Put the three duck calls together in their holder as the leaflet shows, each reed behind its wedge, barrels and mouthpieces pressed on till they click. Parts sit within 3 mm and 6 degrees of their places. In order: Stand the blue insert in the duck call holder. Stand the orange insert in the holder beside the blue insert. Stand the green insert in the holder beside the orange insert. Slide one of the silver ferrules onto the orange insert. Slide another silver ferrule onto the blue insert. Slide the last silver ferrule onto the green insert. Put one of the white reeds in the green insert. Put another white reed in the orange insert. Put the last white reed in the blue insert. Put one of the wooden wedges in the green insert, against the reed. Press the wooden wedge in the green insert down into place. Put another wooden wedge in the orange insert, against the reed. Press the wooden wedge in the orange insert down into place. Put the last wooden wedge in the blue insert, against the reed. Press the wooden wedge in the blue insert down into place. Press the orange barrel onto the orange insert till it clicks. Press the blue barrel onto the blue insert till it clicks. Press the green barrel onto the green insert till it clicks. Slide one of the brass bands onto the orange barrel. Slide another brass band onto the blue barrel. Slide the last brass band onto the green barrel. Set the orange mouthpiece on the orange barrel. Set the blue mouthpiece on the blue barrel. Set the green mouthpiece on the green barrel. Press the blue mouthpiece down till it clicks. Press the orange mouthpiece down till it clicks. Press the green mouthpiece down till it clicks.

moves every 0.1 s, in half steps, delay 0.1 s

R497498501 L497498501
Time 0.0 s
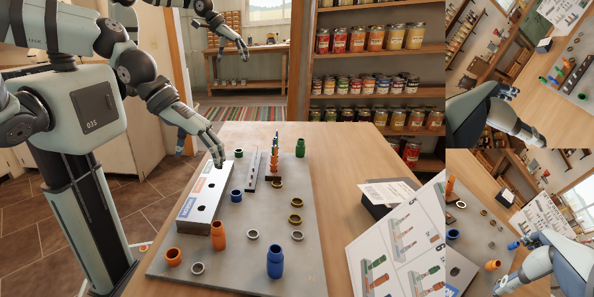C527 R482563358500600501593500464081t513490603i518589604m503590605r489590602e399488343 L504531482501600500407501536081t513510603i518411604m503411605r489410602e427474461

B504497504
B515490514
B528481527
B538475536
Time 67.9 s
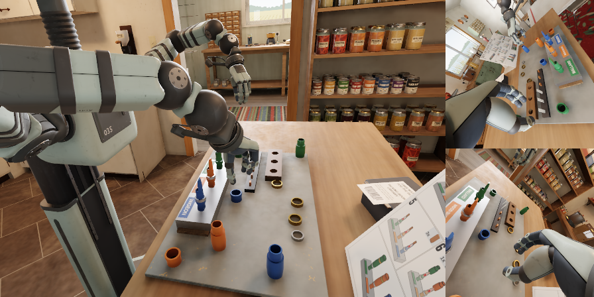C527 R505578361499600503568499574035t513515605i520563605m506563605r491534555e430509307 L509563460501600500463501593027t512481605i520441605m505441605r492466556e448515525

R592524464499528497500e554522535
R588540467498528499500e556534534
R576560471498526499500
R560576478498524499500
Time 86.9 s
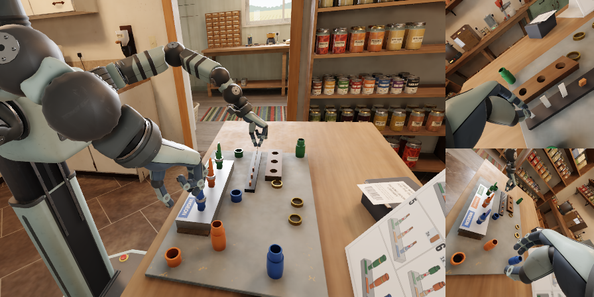C527 R477564327499600502574500567031t512518604i520561605m505562605r491534555e391508310 L523601449493597476401495512000t512467605i514456605m505463562r492466555e449525501

Lm500500497r500500497
hold
Lm500500497
Lr500500498
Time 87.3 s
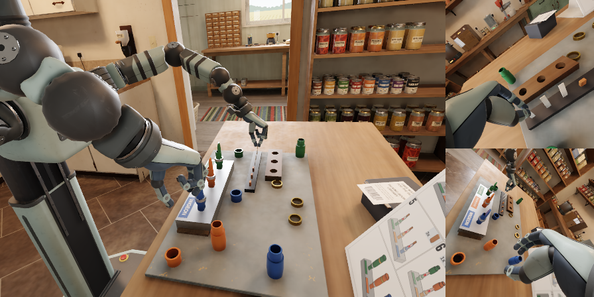C527 R477564327499600502574500567031t512518604i520561605m505562605r491534555e391508310 L523601449493597476401495512000t513467604i514457605m505463560r492466553e449525501

Lm500500497r500500498
L497496501
L497476501
L497452501r500499499
L497420501496502495500
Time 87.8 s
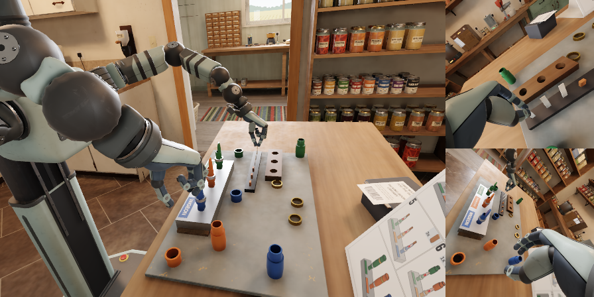C527 R477564327499600502574500567031t512518604i520561605m505562605r491534555e391508310 L523600449492597476401495512000t513467604i514457605m505463556r492466551e449524501

L493400500492502493500e478468522
L488388500488502488500
L483390494487502487500
L469396486485502486500
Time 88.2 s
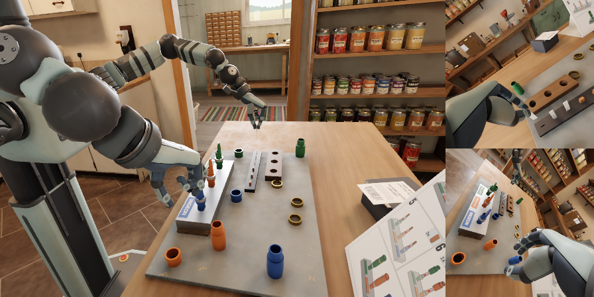C527 R477564327499600502574499567031t512518604i520561605m505562605r491534555e391508310 L522581448497596471401501513000t513467604i514457605m505463556r492465550e444517506

L453408474483502485500
L429444459483502485500
L410478448483502485500
L400498442483502485500
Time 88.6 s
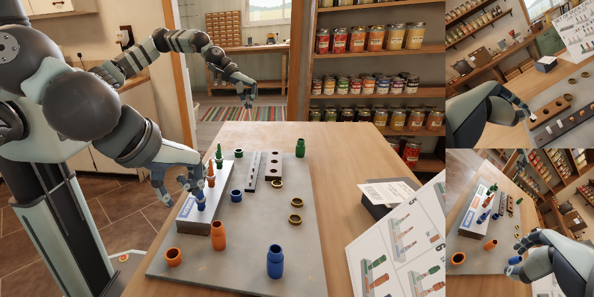C527 R477564327499600502574500567031t512518604i520561605m505562605r491534555e391508310 L513563443507592461402513514000t513467604i514457605m505463556r492465550e437513514

L400502442483502485500
L403512444485502486500e498516511
L410526448487502487500
L436550463489500491500
